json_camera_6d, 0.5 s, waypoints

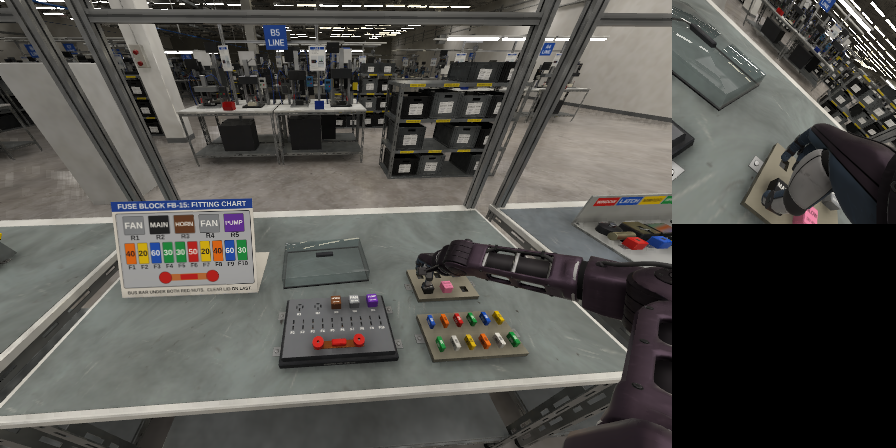R 253 161 663, -1 82 58, -6 -58 81, 26, tips 13 12 104, 13 66 105, 6 36 62, -8 33 56, -17 33 50. Base. Head -14 35. Camera 601, 0 -81 -58
{"arm": {"position": [0.253, 0.161, 0.663], "rotation": [-0.998, 0.029, -0.050, -0.058, -0.577, 0.815], "gripper": 0.026, "thumb": [0.013, 0.012, 0.104], "index": [0.013, 0.066, 0.105], "middle": [0.006, 0.036, 0.062], "ring": [-0.008, 0.033, 0.056], "little": [-0.017, 0.033, 0.050]}, "base": [0.000, 0.000, 0.000], "head": [-0.251, 0.619]}

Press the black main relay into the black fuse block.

{"arm": {"position": [0.287, 0.193, 0.695], "rotation": [-0.998, 0.032, -0.047, -0.056, -0.577, 0.815], "gripper": 0.026, "thumb": [0.013, 0.012, 0.105], "index": [0.013, 0.066, 0.105], "middle": [0.006, 0.036, 0.063], "ring": [-0.008, 0.034, 0.055], "little": [-0.017, 0.033, 0.050]}, "base": [0.000, 0.000, 0.000], "head": [-0.253, 0.619]}
